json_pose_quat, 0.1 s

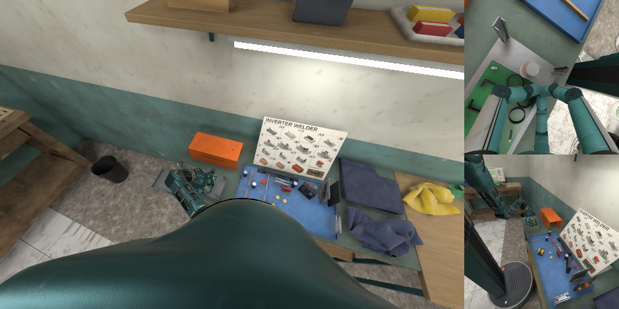R 355 190 44, -9 -42 -90, -99 11 4, 4, tips 0 -11 147, 4 2 147, -14 8 150. Base. Camera 95 13 853, 53 10 -84, 19 -98 0
{"arm": {"position": [0.355, 0.190, 0.044], "rotation": [0.179, 0.655, -0.722, 0.131], "gripper": 0.004, "thumb": [0.000, -0.011, 0.147], "index": [0.004, 0.002, 0.147], "middle": [-0.014, 0.008, 0.150]}, "base": [0.000, 0.000, 0.000]}

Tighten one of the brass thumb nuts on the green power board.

{"arm": {"position": [0.354, 0.191, 0.039], "rotation": [0.192, 0.594, -0.773, 0.113], "gripper": 0.000, "thumb": [0.000, -0.006, 0.145], "index": [-0.004, -0.002, 0.141], "middle": [0.001, -0.001, 0.141]}}
